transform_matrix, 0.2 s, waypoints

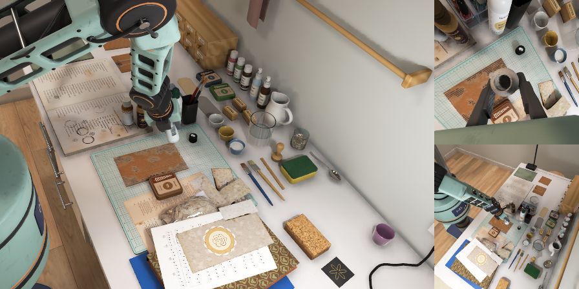R 548 105 108, 38 24 -89, 88 -40 27, 34. Camera 167 -633 883, 43 57 -70, 86 -49 12
matrix: 0.291 0.878 0.380 0.548 0.887 -0.397 0.237 0.105 0.359 0.268 -0.894 0.108; gripper: 0.034

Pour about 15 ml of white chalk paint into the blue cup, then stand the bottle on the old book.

matrix: 0.384 0.850 0.360 0.494 0.822 -0.492 0.285 0.148 0.420 0.186 -0.888 0.109; gripper: 0.024
